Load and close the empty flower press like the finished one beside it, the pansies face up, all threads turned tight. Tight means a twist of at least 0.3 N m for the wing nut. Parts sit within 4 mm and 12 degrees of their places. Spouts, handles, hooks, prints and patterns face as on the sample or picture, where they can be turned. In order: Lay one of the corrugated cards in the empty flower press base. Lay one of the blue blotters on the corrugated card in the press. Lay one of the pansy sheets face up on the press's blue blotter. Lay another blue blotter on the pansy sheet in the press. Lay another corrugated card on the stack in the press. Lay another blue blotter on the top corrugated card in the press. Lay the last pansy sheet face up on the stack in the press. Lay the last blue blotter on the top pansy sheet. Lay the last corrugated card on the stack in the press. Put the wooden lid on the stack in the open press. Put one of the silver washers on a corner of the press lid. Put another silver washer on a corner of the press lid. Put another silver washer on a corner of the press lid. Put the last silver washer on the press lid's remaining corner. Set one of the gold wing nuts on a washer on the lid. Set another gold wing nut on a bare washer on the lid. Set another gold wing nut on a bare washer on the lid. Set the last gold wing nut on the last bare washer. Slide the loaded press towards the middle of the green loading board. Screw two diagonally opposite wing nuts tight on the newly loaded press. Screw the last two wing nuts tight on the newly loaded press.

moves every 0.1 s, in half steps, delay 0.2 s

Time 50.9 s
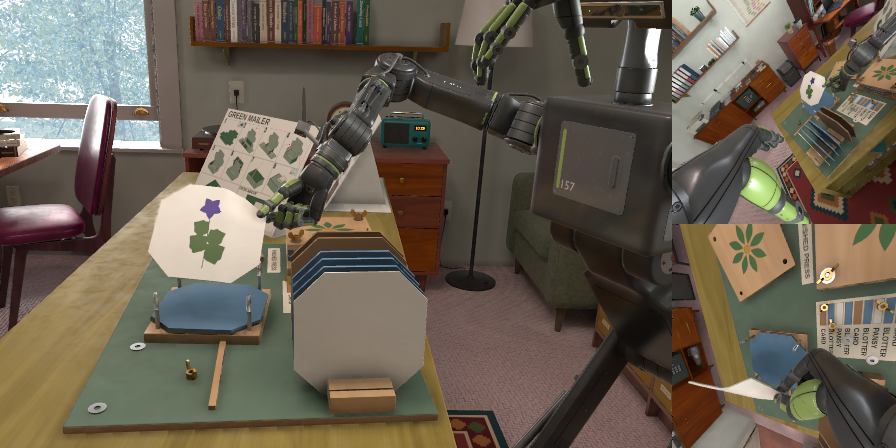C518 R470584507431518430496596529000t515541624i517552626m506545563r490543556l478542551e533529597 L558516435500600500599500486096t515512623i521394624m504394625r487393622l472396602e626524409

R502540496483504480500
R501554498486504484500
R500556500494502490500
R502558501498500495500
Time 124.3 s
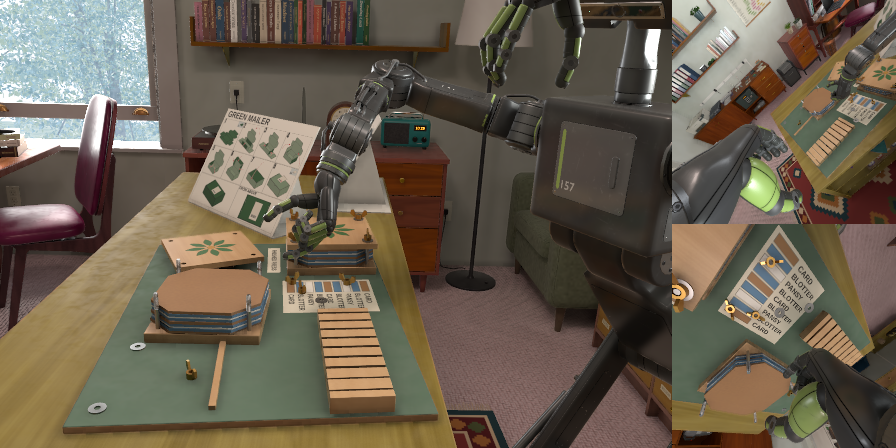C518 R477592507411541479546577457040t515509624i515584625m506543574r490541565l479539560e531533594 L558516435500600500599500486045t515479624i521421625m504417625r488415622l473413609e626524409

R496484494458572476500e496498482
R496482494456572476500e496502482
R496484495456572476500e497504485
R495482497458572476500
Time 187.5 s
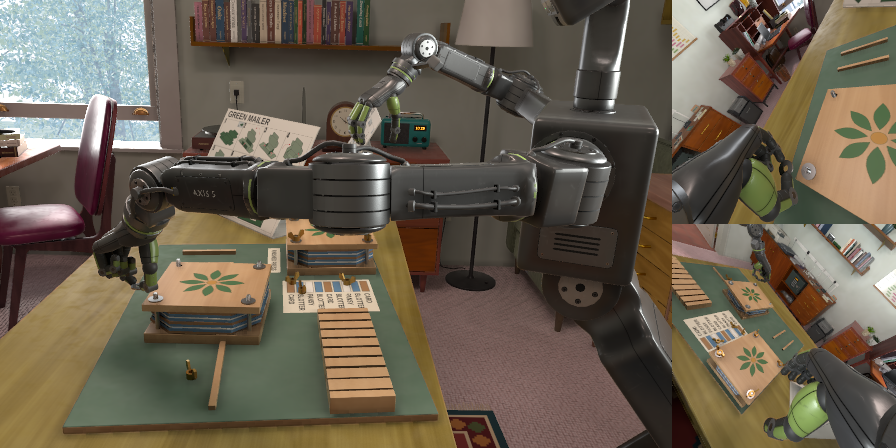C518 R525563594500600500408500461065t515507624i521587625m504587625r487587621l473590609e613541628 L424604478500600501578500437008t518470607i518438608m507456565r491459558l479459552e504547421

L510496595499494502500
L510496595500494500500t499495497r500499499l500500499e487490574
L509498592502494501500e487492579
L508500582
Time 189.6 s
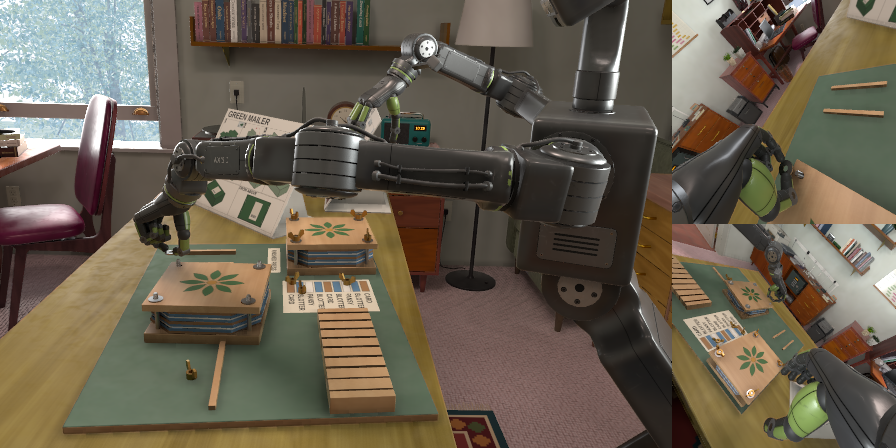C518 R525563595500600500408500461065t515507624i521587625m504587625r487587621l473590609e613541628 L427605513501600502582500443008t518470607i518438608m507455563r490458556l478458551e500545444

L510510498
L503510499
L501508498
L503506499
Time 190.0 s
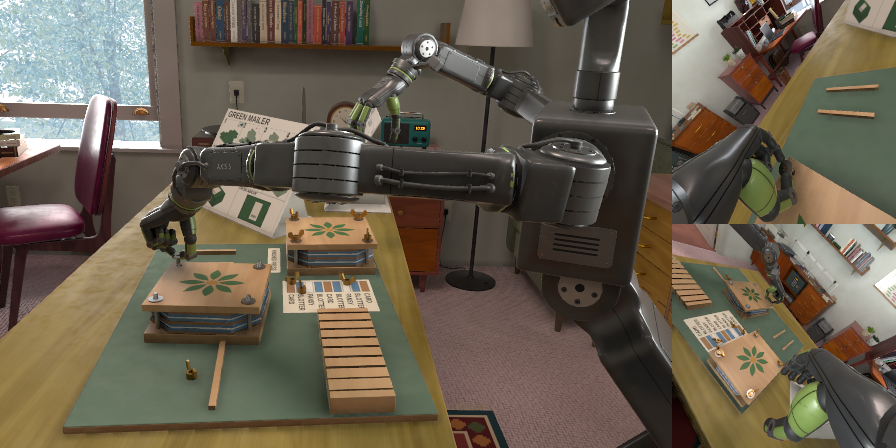C518 R525563595500600500408500461065t515507624i521587625m504587625r487587621l473590609e613541628 L429607514502600505582501443008t518470607i518438608m507455563r490458556l478458551e500546442

L503506499
hold
L501500498
hold
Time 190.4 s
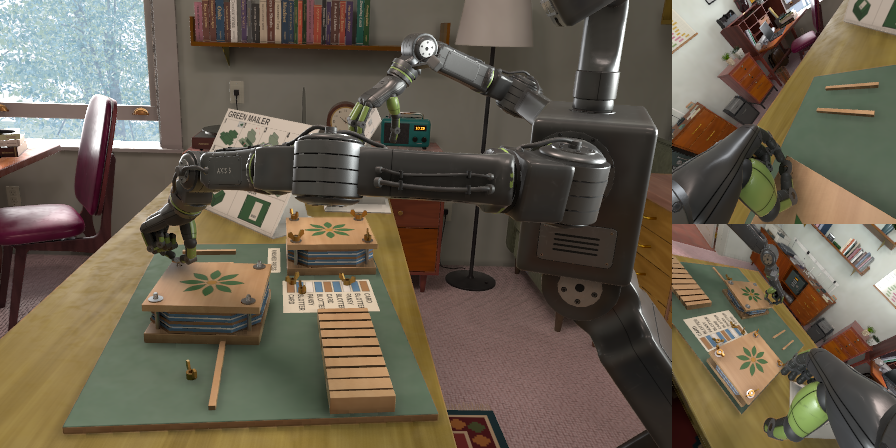C518 R525563595500600500408500461065t515507624i521587625m504587625r487587621l473590609e613541628 L429609514502600505582501443008t518470607i518438608m507455563r490458556l478458551e500547442

hold
L501502498
L501506498
L503508499
L503506499t499496498i501506497r500499500
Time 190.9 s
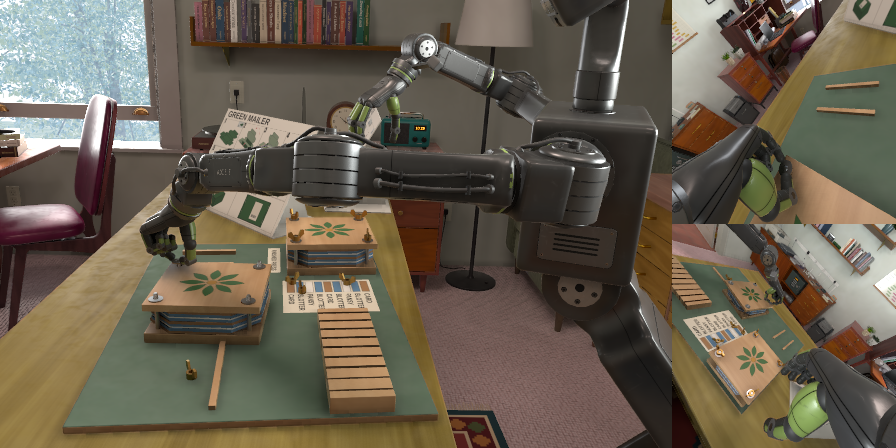C518 R525563595500600500408500461065t515507624i521587625m504587625r487587621l473590609e613541628 L429610514502600505582501443008t518470607i518438608m507455563r490458556l478458551e500548442

Lt500499499i501502499
Lt500501500i500499500r500501500
Lt500504501i499497500r500501500
Lt500505500i499495500
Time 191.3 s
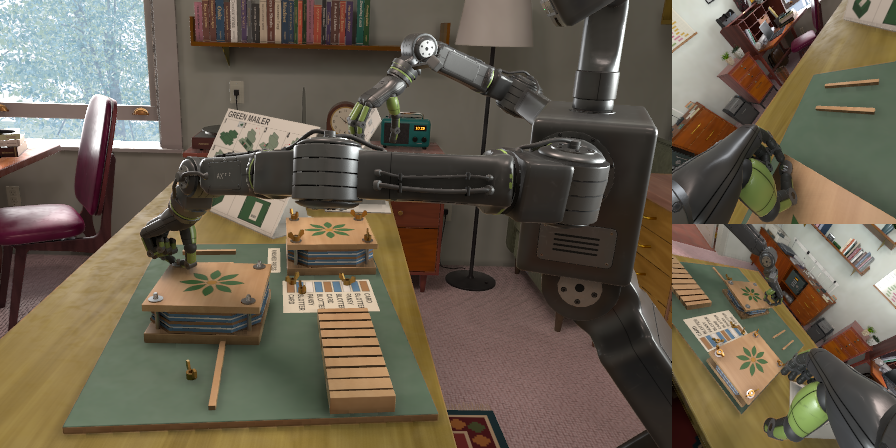C518 R525563595500600500408500461065t515507624i521587625m504587625r487587621l473590609e613541628 L429611514502600505582501443009t517470607i518437608m507455563r490457556l478458551e500548442

Lt500503500i499495500m500501504r500500503l500501503
hold
Lm500500506r500501503
L502496496m500500506l501502503
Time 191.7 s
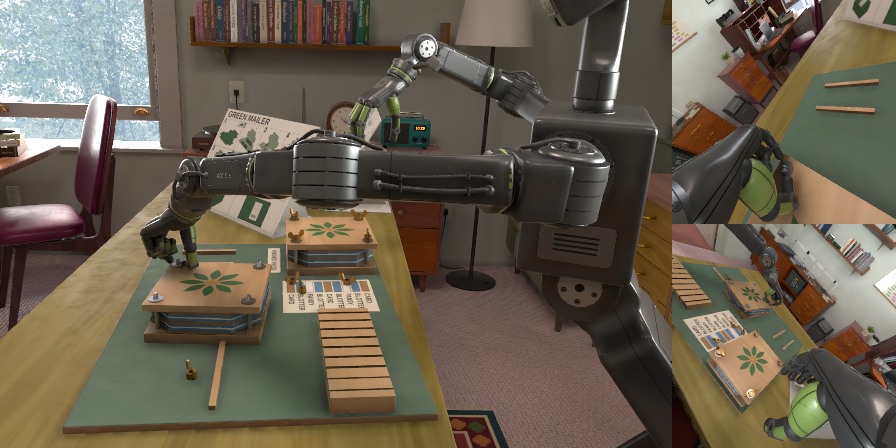C518 R525563595500600500408500461065t515507624i521587625m504587625r487587621l473590609e613541628 L429611514502600505582501443015t517474607i517432608m507456565r490458558l478459552e500548442

L502486496m500500506r500500502l501502503
L503474499r500500502l501501503
L503466499r500500502l501501502
L501464498t499506500i499495499r500500502l500500502
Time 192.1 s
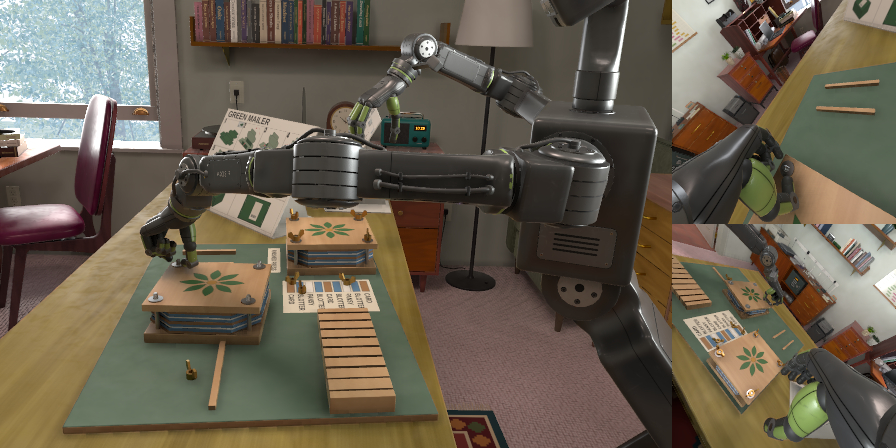C518 R525563595500600500408500461065t515507624i521587625m504587625r487587621l473590609e613541628 L429609514502600505582501443015t517474607i517432608m507456573r490459561l479461556e500547442

L502460496t497514506i498484508r500500502l500500502e501480503
L501456498t497514507m500500501r500500502e503476504
L503470499t498510506r500500502l500500501
Lt499505503r500500502l500500501
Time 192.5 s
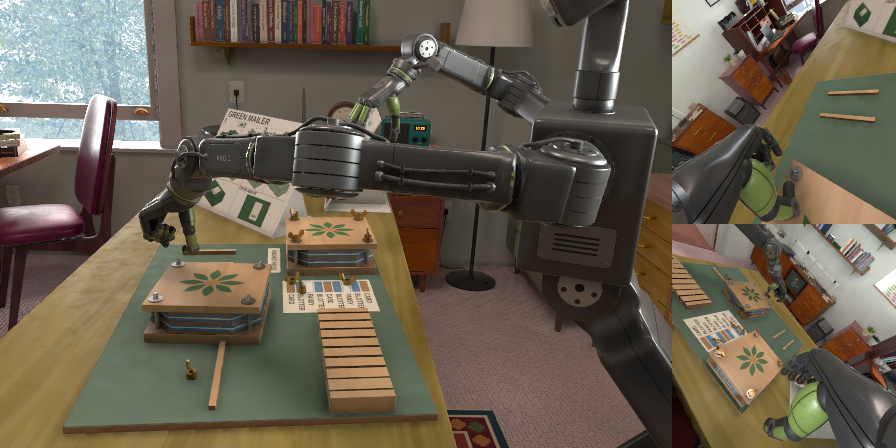C518 R525563595500600500408500461065t515507624i521587625m504587625r487587621l473590609e613541628 L429602514502600505582502443029t516483610i515421613m507456574r490459563l479461558e500544441

Lt499502502
Lt500501501r500501501
hold
Lt502502502i500497503
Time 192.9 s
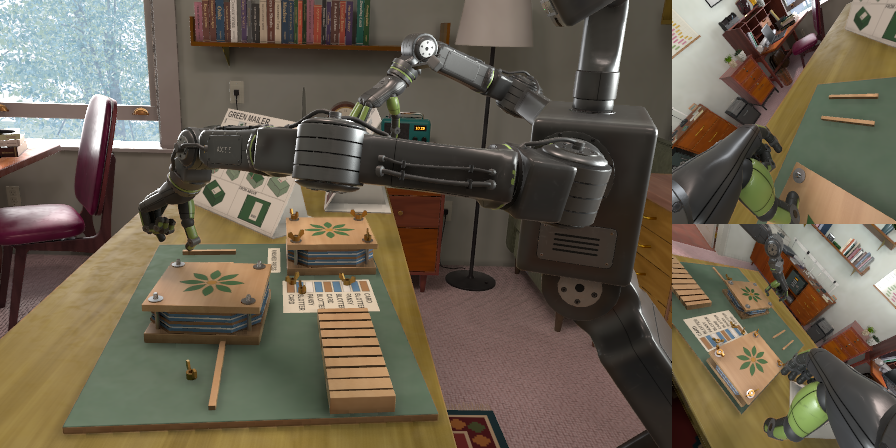C518 R525563595500600500408500461065t515507624i521587625m504587625r487587621l473590609e613541628 L429599514502600505582501443040t514491615i515416616m507456574r490459565l478461559e500542441

Lt502508506i499490507
Lt499515508i500487508
Lt497516506i501486505
Lt501512502
Lt501507499i501494499
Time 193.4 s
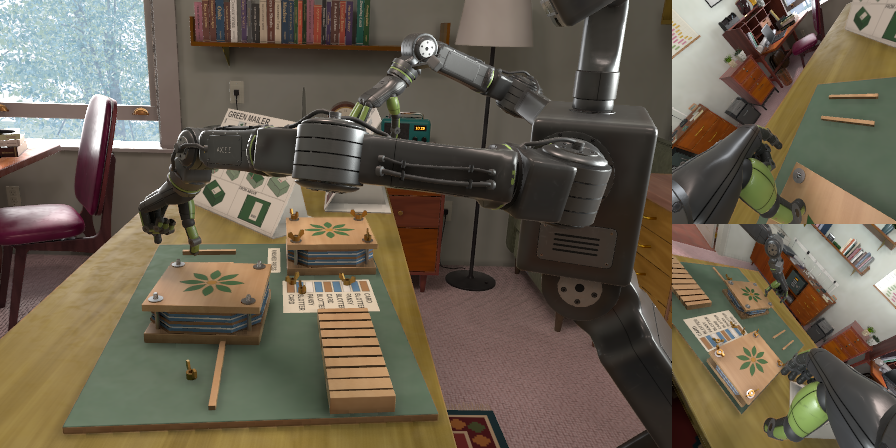C518 R525563595500600500408500461065t515507624i521587625m504587625r487587621l473590609e613541628 L429599514502600505582501443062t514505624i515400625m507456574r490460566l478461559e500542441

Li500497499
hold
hold
L548496507499492502500t500496501i500504501
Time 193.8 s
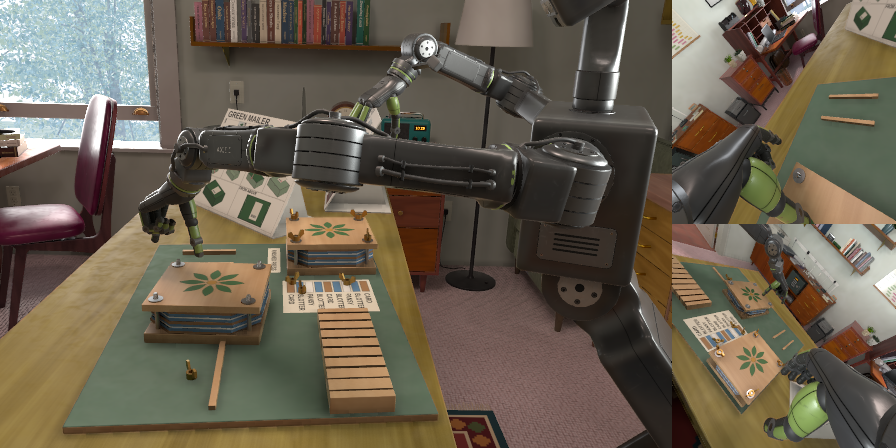C518 R525563595500600500408500461065t515507624i521587625m504587625r487587621l473590609e613541628 L429600514502600505582501443072t515512623i515395624m507456574r490460566l478461559e500542441

L593496516497480501500t500482502i500517502
L612496519498472499500i500517501
L613498520496466498500t500487500i500513500
L613500521496456498500t500490500i500511500
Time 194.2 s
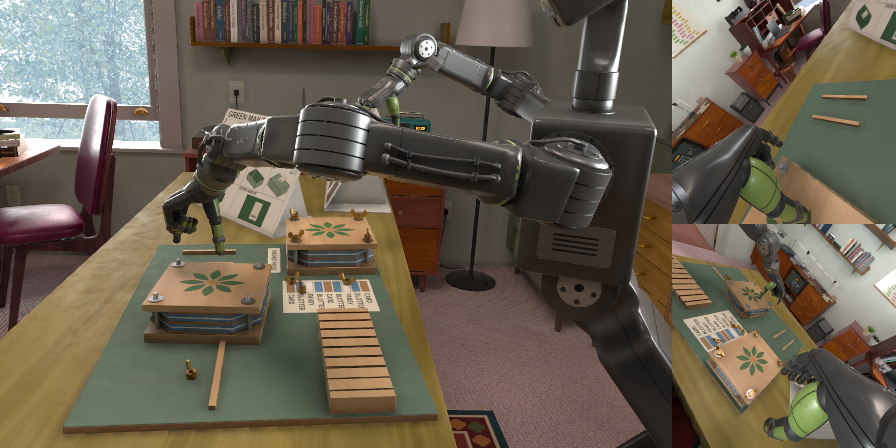C518 R525563595500600500408500461065t515507624i521587625m504587625r487587621l473590609e613541628 L442599516501600504587501451056t515502625i515406626m507456574r490460566l478461559e502537437

L608502521496450500500t500487500i500513500e505464543
L601510518496454500500t500487500i500512500e504470554
L595524517496462498500t500490500i500512500e501486559
L585540514496472498500t500491500i500505500
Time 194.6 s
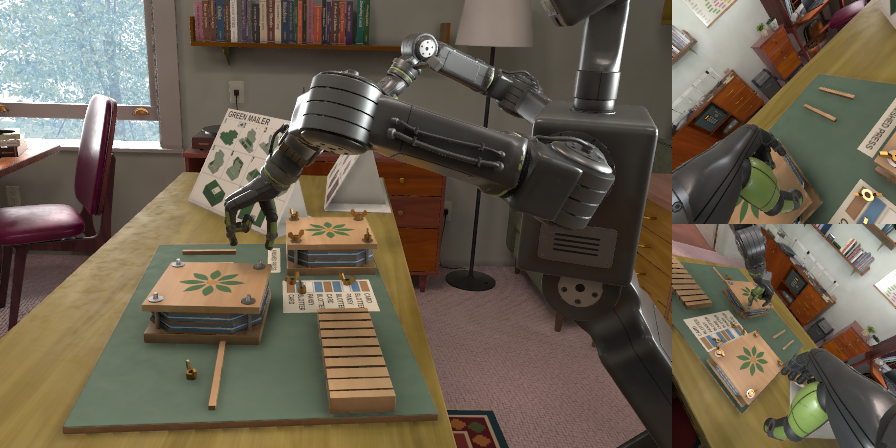C518 R525563595500600500408500461065t515507624i521587625m504587625r487587621l473590609e613541628 L468600521499600502599501485029t515484625i515424625m507456574r490460566l478461559e503527443

L572554512496480498500t500492500i500505500
L566558511498482499500t500497499i500506499
L563556509498484499500t501484495i502521494m500500498r500499498l501499498
L540532505t500493499i500506499m500500499r499500500l501499500
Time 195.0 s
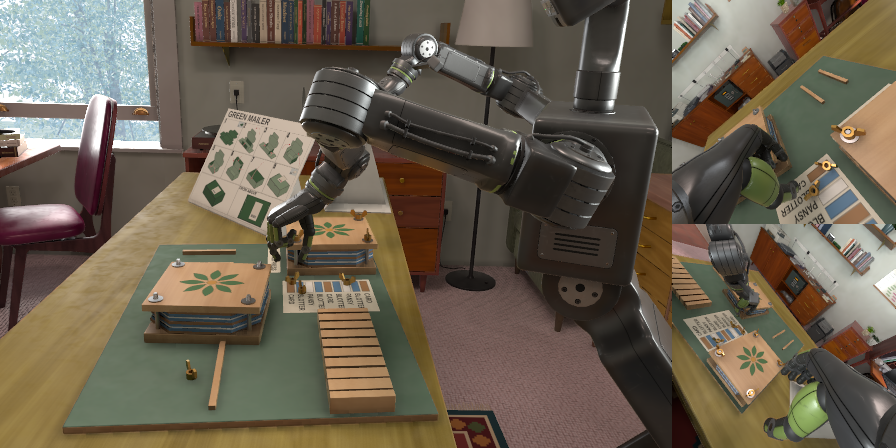C518 R525563595500600500408500461065t515507624i521587625m504587625r487587621l473590609e613541628 L482610524500600501600500501017t515475625i515431625m507456574r490460566l478461559e503529452

L515510501t501482495i502513496m500500497r500500498l500499498
Lt499507502i498489503m499500501r500500501l500500501
Lr500500501
Lt499512503m500500502
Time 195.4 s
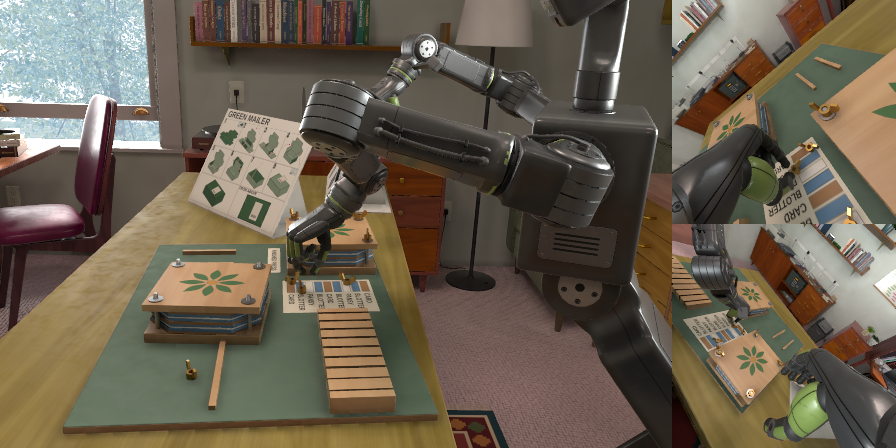C518 R525563595500600500408500461065t515507624i521587625m504587625r487587621l473590609e613541628 L489616526500600500600500506000t516461621i517445622m507456572r490460564l479460558e502533459

hold
L496504495
L486518493500502500500e498508499
L484530492500504500500e497514501
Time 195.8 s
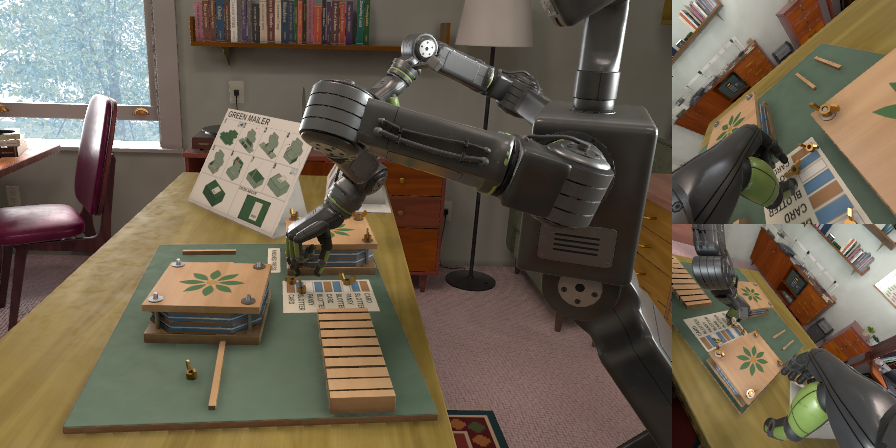C518 R525563595500600500408500461065t515507624i521587625m504587625r487587621l473590609e613541628 L489616526500600500600500506013t515473624i515434625m506456574r490460566l479461559e502533459

L491534495
L499526497t500495500i500504500
L503516499
L501506498t500495500i500504500
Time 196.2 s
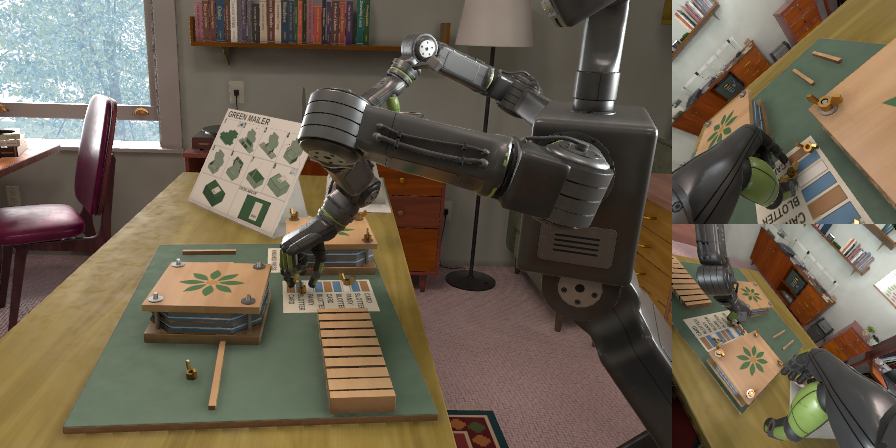C518 R525563595500600500408500461065t515507624i521587625m504587625r487587621l473590609e613541628 L486622525500600500600500504014t515473624i515434625m507456574r490460566l479461559e502536459

Lt500496500i500504500
Lt500496500i500504500
Lt500496500i501505500
Lt500496500i501506500
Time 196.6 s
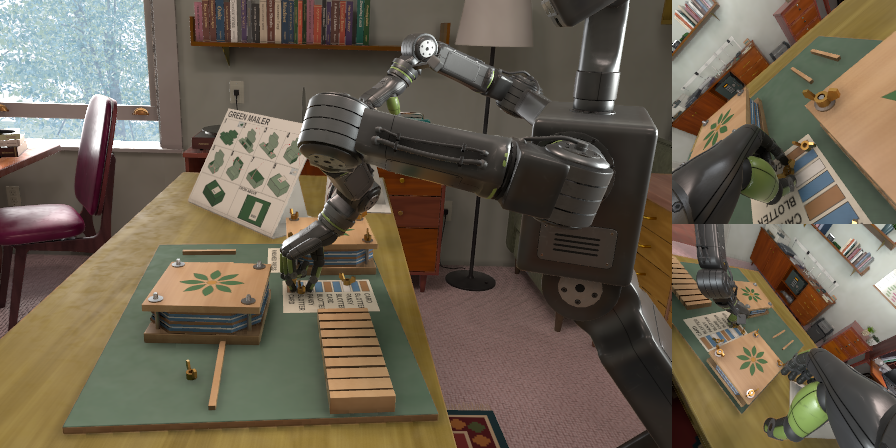C518 R525563595500600500408500461065t515507624i521587625m504587625r487587621l473590609e613541628 L486624525500600500600500504005t515467624i515438626m507456574r490460566l479461559e501538459

L504498497t500499499i500504499
L504490497t501494498i501507497m500500499r500500499l500500499
L504480497t501490497i502511496m500500497r500500497l500500497
L501470498t501488496l501500497
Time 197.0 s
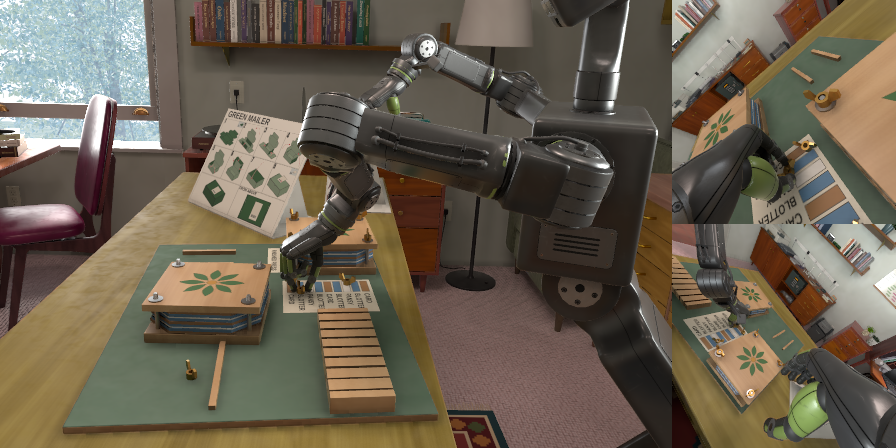C518 R525563595500600500408500461065t515507624i521587625m504587625r487587621l473590609e613541628 L486623525500600500600500504003t515466624i516440626m507456574r490460566l479461559e502537459

L494452495t501488496i502510497m500500497r500500497
L484430487m500500497r500500497l501499498e507456472
L475416483i501511496m500500497l501499498e509452464
L473412482t501490497m500500497r500500497l500500498e510458463
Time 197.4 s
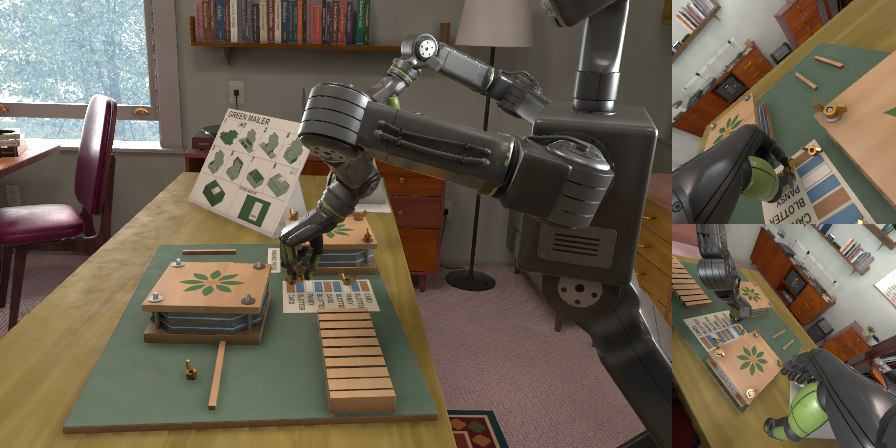C518 R525563595500600500408500461065t515507624i521587625m504587625r487587621l473590609e613541628 L485613524500600500600500504002t515465624i516440626m507456570r490460562l479460556e502531455

L463428475m500500497l500500498e509468460
L446458466m500500497r500499497l500500498e505486460
L431482458e500502460
L431494456m500500497r500499498l500499498e498510459
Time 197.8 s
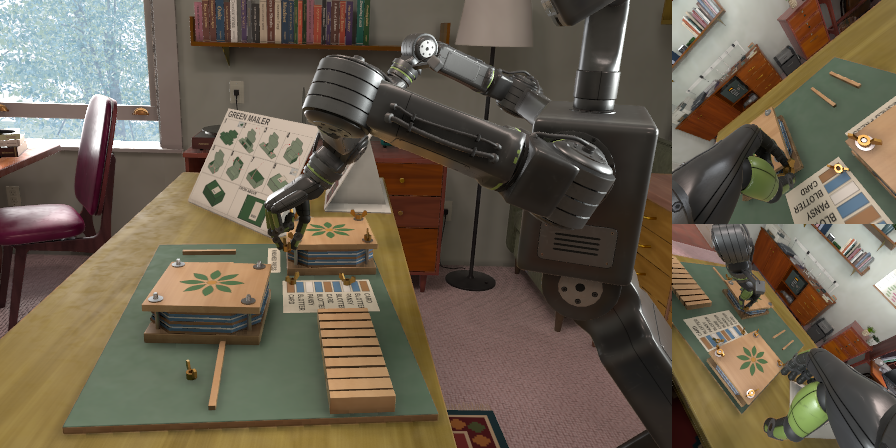C518 R525563595500600500408500461065t515507624i521587625m504587625r487587621l473590609e613541628 L476599519500600500600500504002t515465624i516440625m507456566r490460559l479460553e504524447

L448502465e498510472
L478508482
L497508496m500499499r500499499l500499499
L503504499
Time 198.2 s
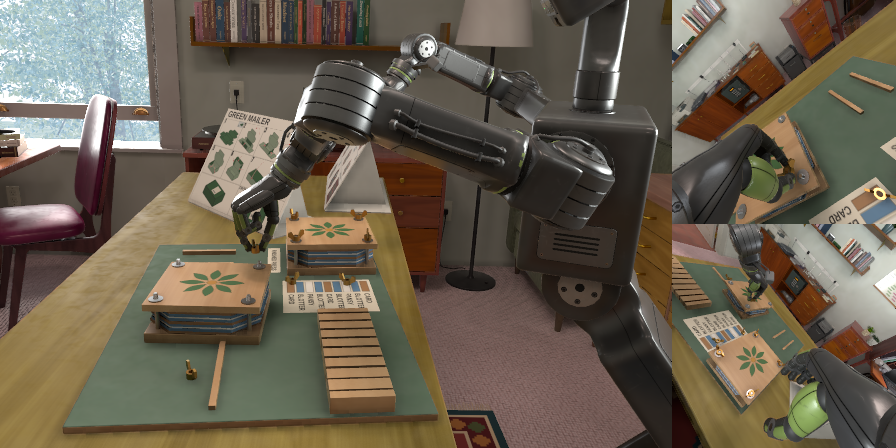C518 R525563595500600500408500461065t515507624i521587625m504587625r487587621l473590609e613541628 L465599512500600500600500504002t515465624i516440625m507456564r490459557l478459551e504526441

L503500499
Lr499499499
hold
L506500501
L513506509
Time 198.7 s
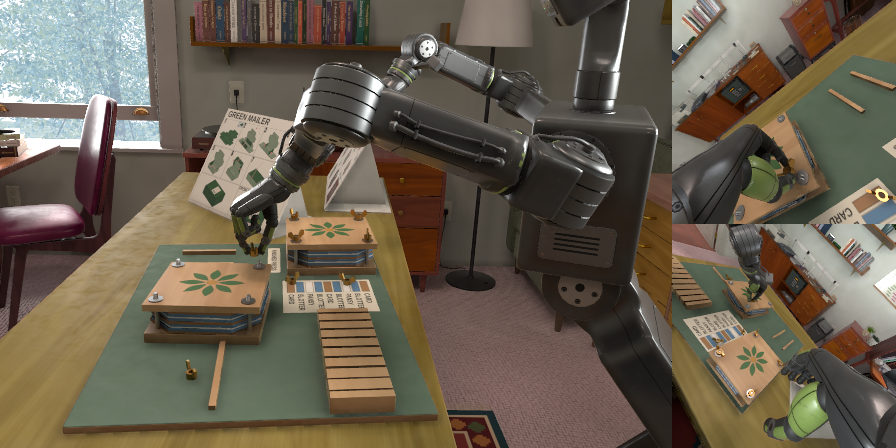C518 R525563595500600500408500461065t515507624i521587625m504587625r487587621l473590609e613541628 L465600512500600500600500504002t515465624i516440625m507455563r490458556l478458551e504527441

L515510510
L509510505
L503510499
L501508498
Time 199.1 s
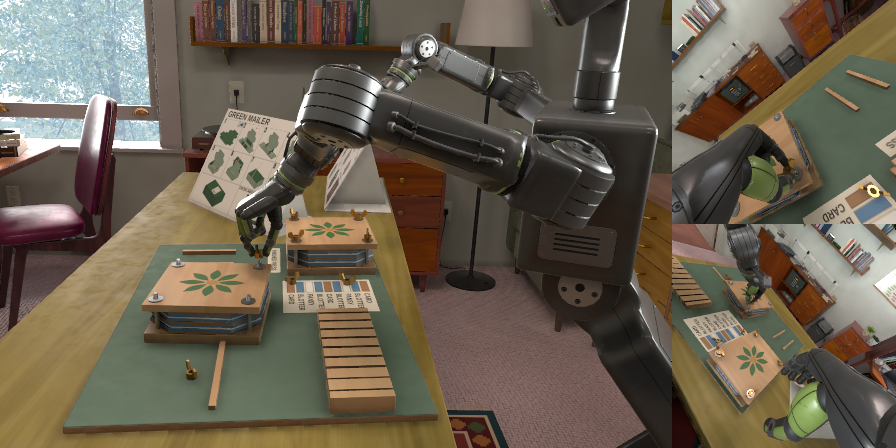C518 R525563595500600500408500461065t515507624i521587625m504587625r487587621l473590609e613541628 L467602514500600500600500504002t515465624i516440625m507455563r490457556l478458551e504527442

L502506496
L502506496
hold
L501500498
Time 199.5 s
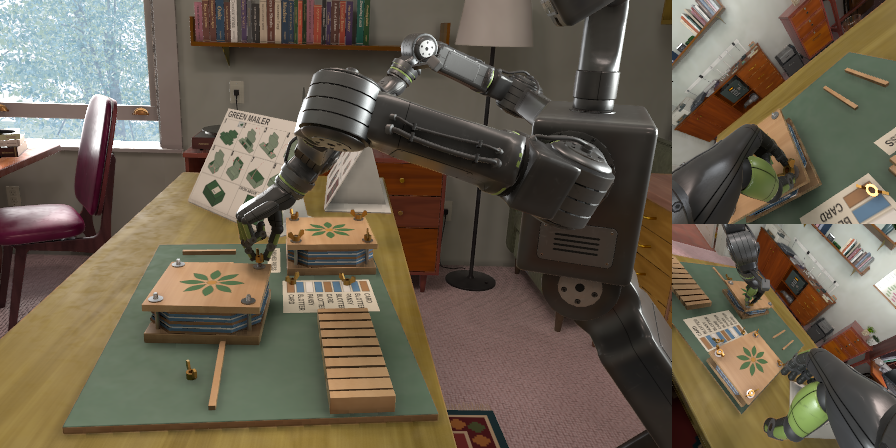C518 R525563595500600500408500461065t515507624i521587625m504587625r487587621l473590609e613541628 L468604514500600500600500504002t515465624i516440625m507455563r490457556l478458551e503529443

hold
hold
L501502498
L501506498t501492498i501508498
Lt500497499i500503499
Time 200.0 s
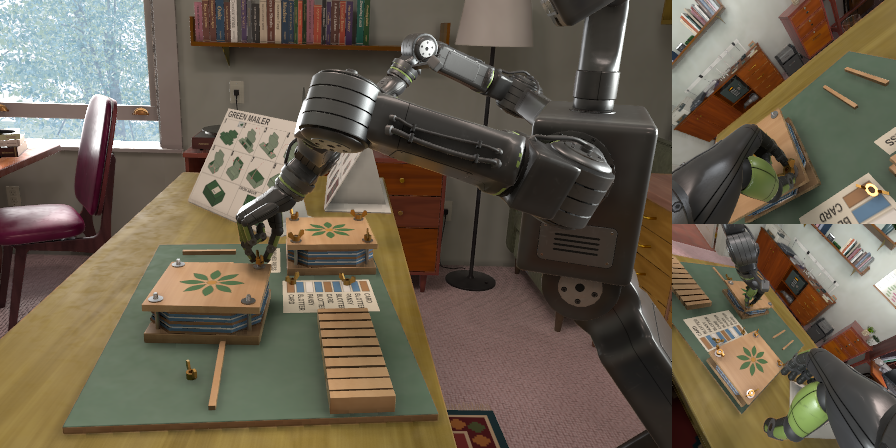C518 R525563595500600500408500461065t515507624i521587625m504587625r487587621l473590609e613541628 L468605514500600500600500504002t515465624i516440625m507455563r490457556l478458551e503529443

Lt500501500i500499500
Lt500503500i500497500
Lt500505500i499495500
Lt500507500i499494500m500502503r500500503l500502504
Lt500505500m500501503r500501503l500501503
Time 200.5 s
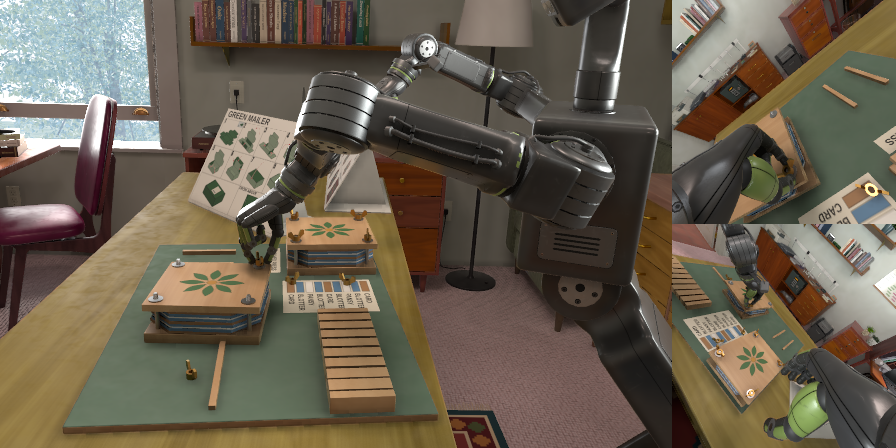C518 R525563595500600500408500461065t515507624i521587625m504587625r487587621l473590609e613541628 L467606514500600500600500504007t515468624i515437625m507455563r490457556l478458551e503529443

L502498496i500498500m499501507r500502507l501502506
L502496496m499500504r500501503l501500503
L502486496m500500503r500500502l500500503
L501474498i500501500m500500502r500500502l500500502
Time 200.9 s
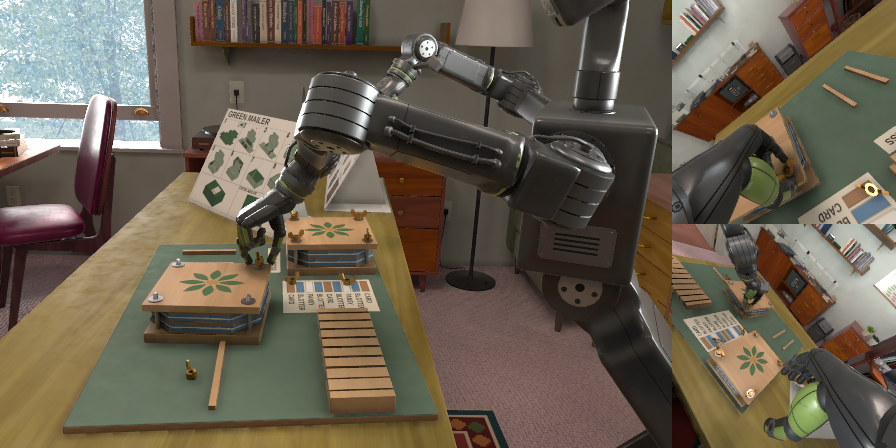C518 R525563595500600500408500461065t515507624i521587625m504587625r487587621l473590609e613541628 L468606514500600500600500504013t515473624i515432625m506456568r490459561l478460555e503529443

L501468498m500500502
L505466503m500500502r500500502e506480501
L522478527501504498500m500500502r500500502l501500501e504484522
L543490556500508500500m500500502e501492550
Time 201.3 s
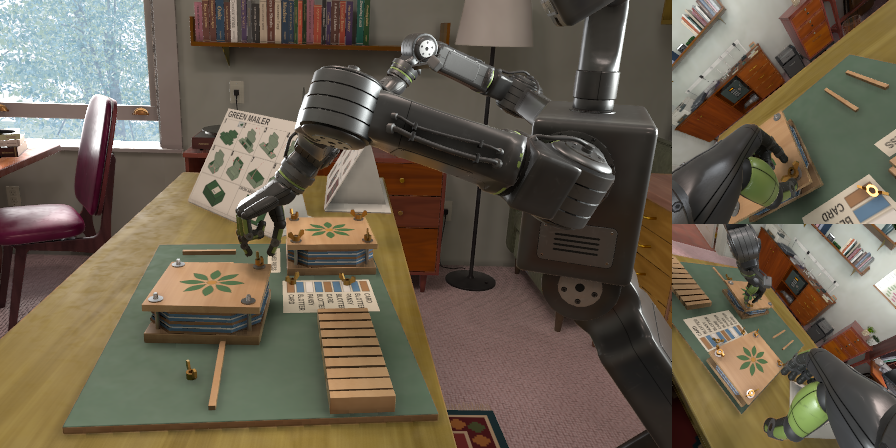C518 R525563595500600500408500461065t515507624i521587625m504587625r487587621l473590609e613541628 L468600515500600500600500504013t515473624i515433626m506457571r490459564l478460558e504526443

L552500569500512500500m500500502r500500502l501500501e501498559
L551508567500514500500m500500502r500501501l500501501e501504556
L538522549500510500500e498512544
L524538528502506501500e496520534
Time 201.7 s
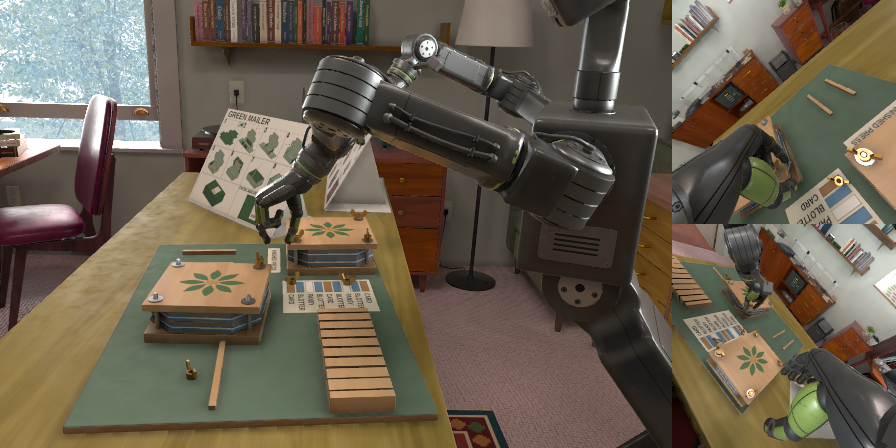C518 R525563595500600500408500461065t515507624i521587625m504587625r487587621l473590609e613541628 L476599526500600500600500497013t515473624i515433626m506457573r490459565l479460559e504525451

L516548517502504501500
L515548514500504500500
L514548516500504500500
L514544516
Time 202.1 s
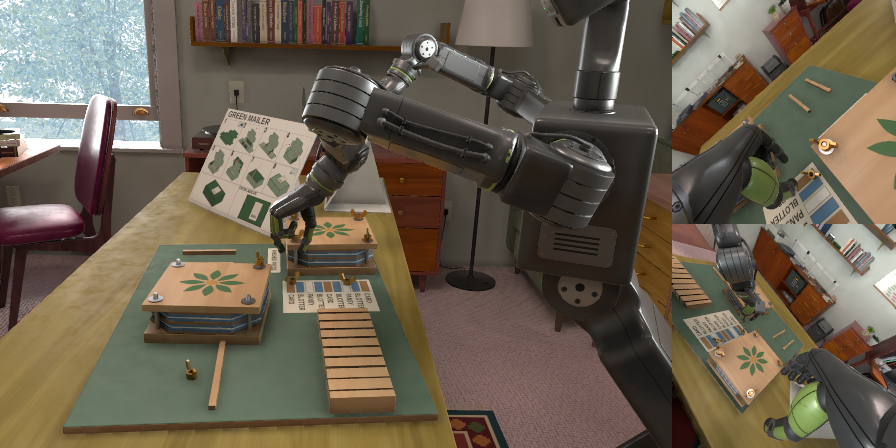C518 R525563595500600500408500461065t515507624i521587625m504587625r487587621l473590609e613541628 L482609534500600500600500492013t515473624i515433626m506457574r490460566l478461560e503530460

L509526509
L504508500
hold
hold
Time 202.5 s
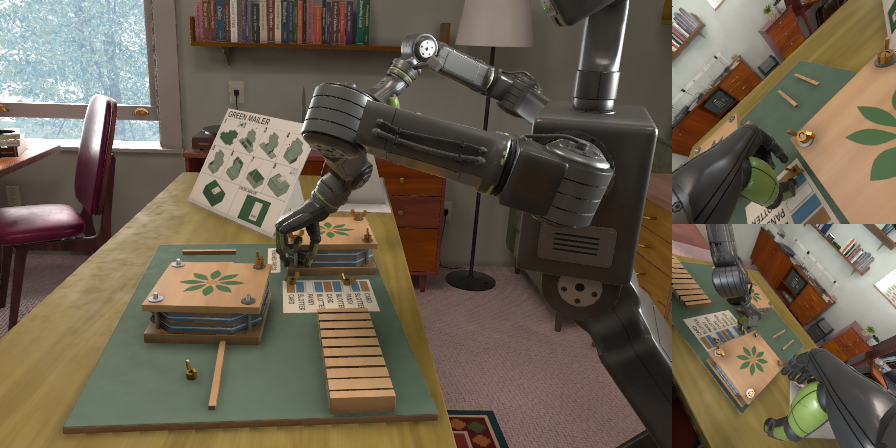C518 R525563595500600500408500461065t515507624i521587625m504587625r487587621l473590609e613541628 L484616536500600500600500491013t515473624i515433626m506457574r490460566l478461560e503535464

hold
hold
L490510497
L484524496
L488532496500498500500e498518508
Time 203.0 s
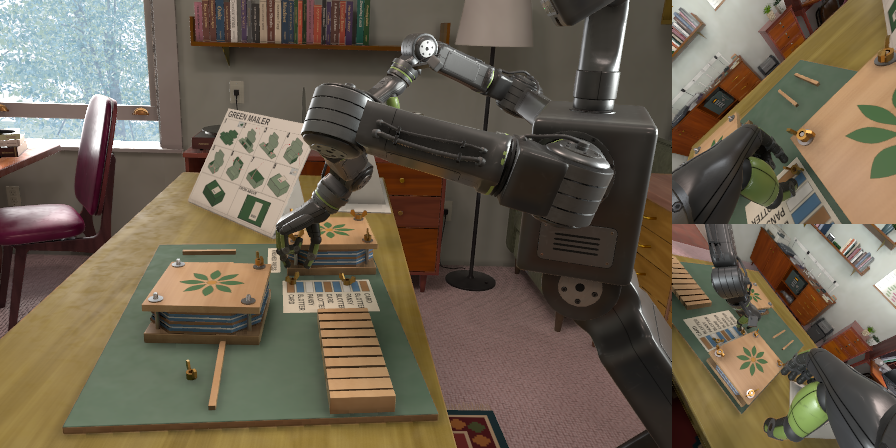C518 R525563595500600500408500461065t515507624i521587625m504587625r487587621l473590609e613541628 L484616536500600500600500491013t515473624i515433626m506457574r490460566l478461560e503535464

L495530497t500496500i500506500e500512509
L501522498
L501510498t500496500i500506500
Lt500497500i501506500
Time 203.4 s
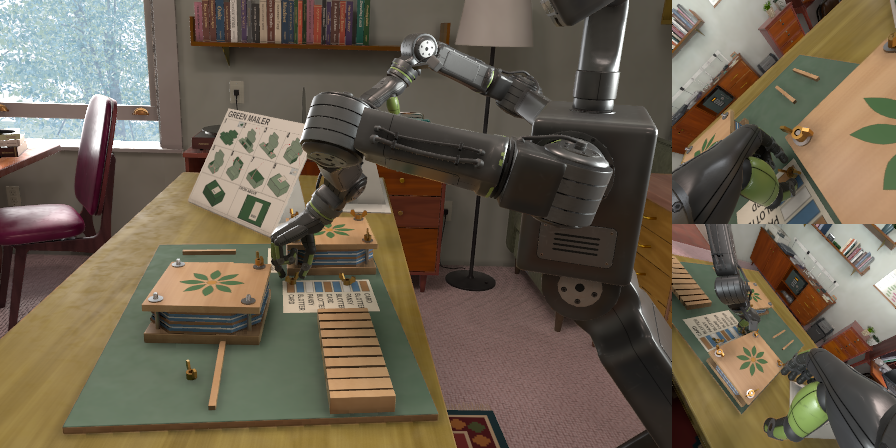C518 R525563595500600500408500461065t515507624i521587625m504587625r487587621l473590609e613541628 L481623536500600500600500492010t515471624i515436626m506457574r490460566l478461560e502539465

Lt500497500i501506500
Lt500496500i501507499
Lt500499500i500504499
L504498497t501495499i501507498m500500499r500500499l501500499
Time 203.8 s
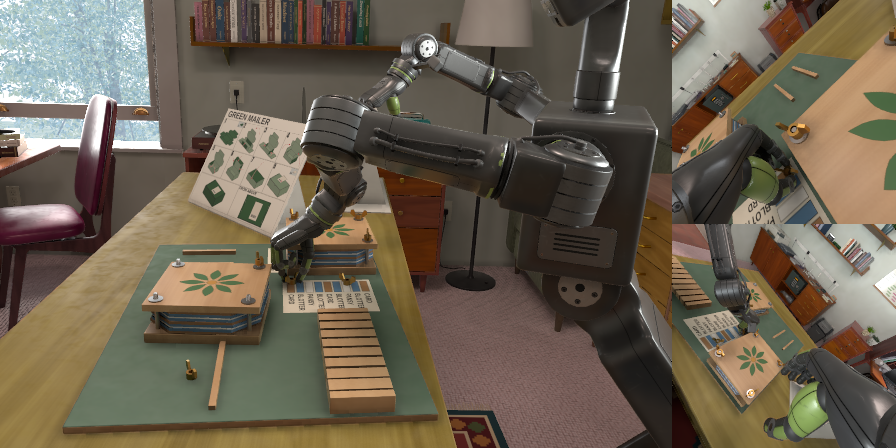C518 R525563595500600500408500461065t515507624i521587625m504587625r487587621l473590609e613541628 L481624536500600500600500492005t515468624i516441626m506457574r490460566l478461560e502539465

L504492497t501490497i502511496m500500497r500500497l501500497
L502482496t501488496i502513495
L499472497i502511496m500500497r500500497l501499497
L496464495t501487496i502512496m500500497r500500497l501499497
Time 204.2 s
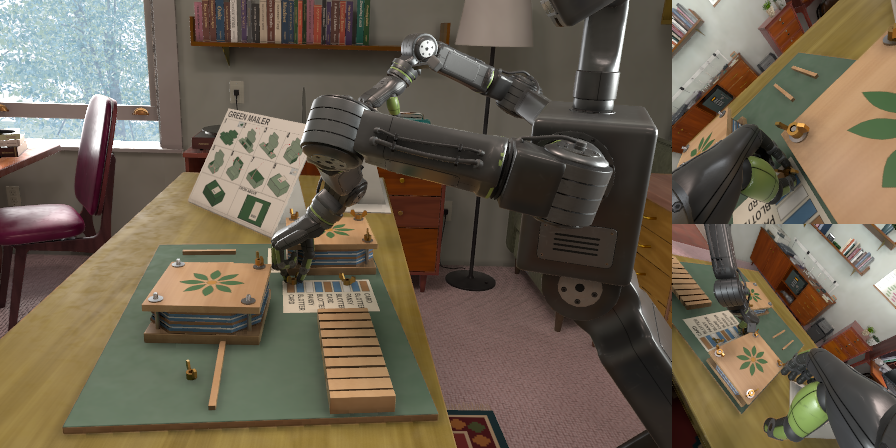C518 R525563595500600500408500461065t515507624i521587625m504587625r487587621l473590609e613541628 L481623536500600500600500492003t515468624i516443626m506457573r490460565l479461559e502539465

L473446486m500500497
L449428476t501488497m500500497r500500497l500500498
L437418470m500500497r500499497l500500498e504460457
L432422466e505464460
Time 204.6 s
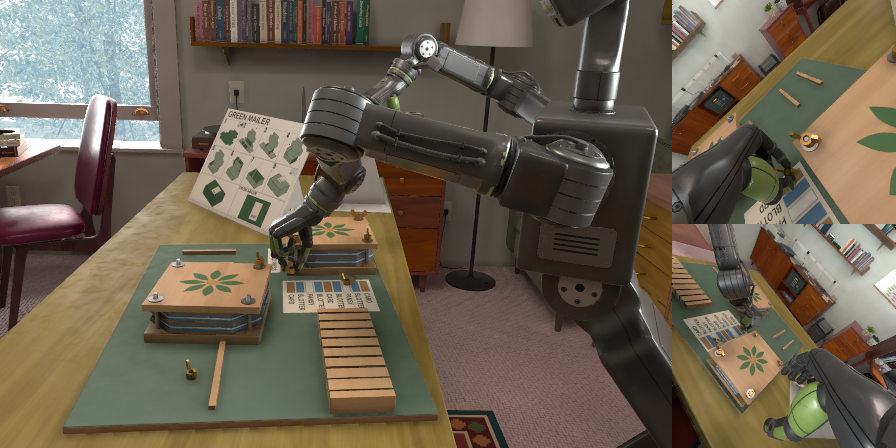C518 R525563595500600500408500461065t515507624i521587625m504587625r487587621l473590609e613541628 L477613534500600500600500492003t515467624i516443626m507457569r490460561l479460555e502533460

L422442463m500500497r500499498l500499498e502484465
L413466460e498504470
L404484456e496512478
L404494456m500499498r500499499l500499499
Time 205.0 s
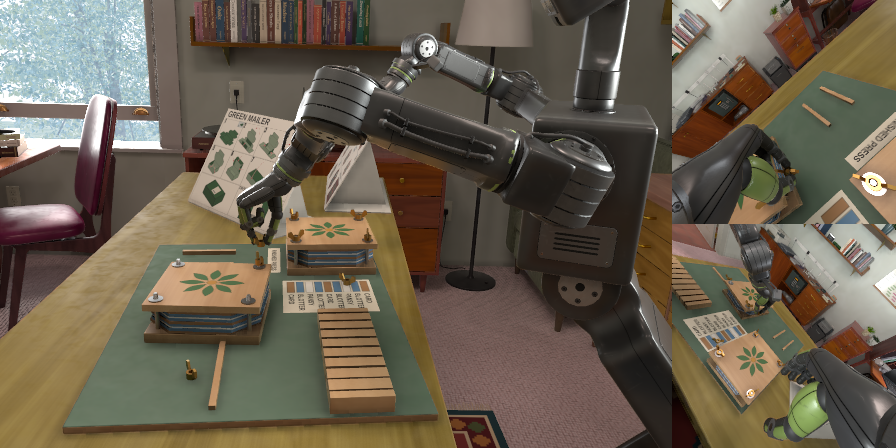C518 R525563595500600500408500461065t515507624i521587625m504587625r487587621l473590609e613541628 L461600527500600499600500492003t515468624i516443626m507456565r490459558l479460552e503529452

L407500457500500500500
L414498461
L419498461r499499499
L427500463
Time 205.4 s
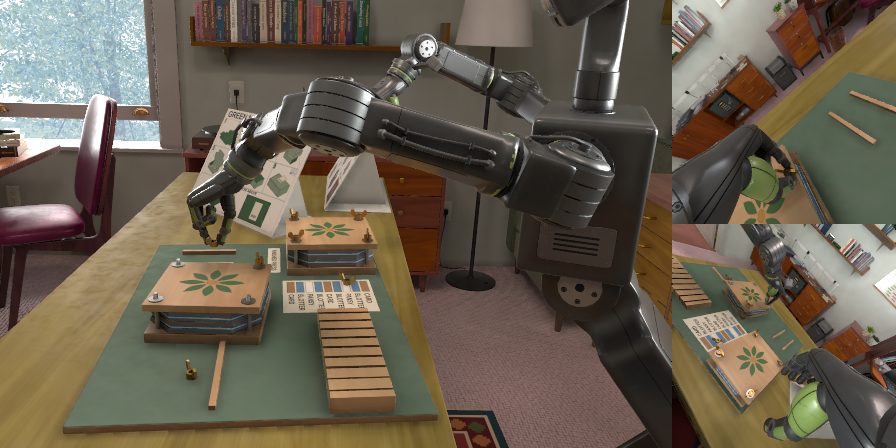C518 R525563595500600500408500461065t515507624i521587625m504587625r487587621l473590609e613541628 L440599518501600499600499492003t515467624i516443626m507455563r490458557l478459551e501534450

L455504477
L486508493
L503508499
hold
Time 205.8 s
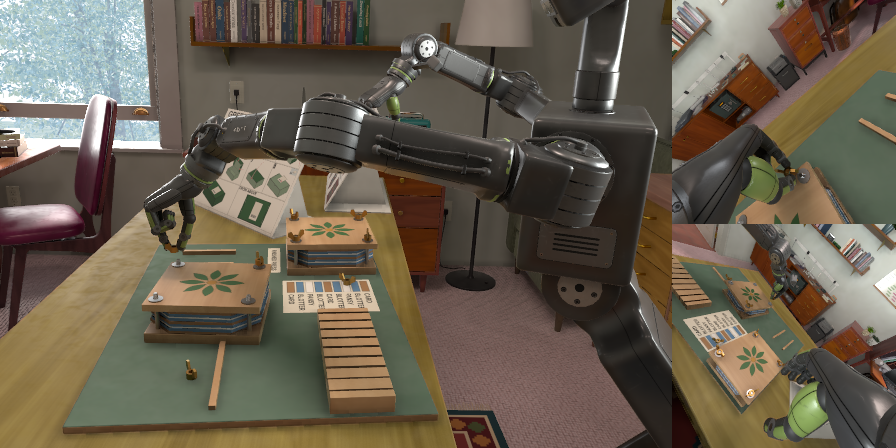C518 R525563595500600500408500461065t515507624i521587625m504587625r487587621l473590609e613541628 L428599512501600499600499492003t515467624i516443626m507455563r490458556l478459551e501538451

hold
hold
L507500504
L512502508
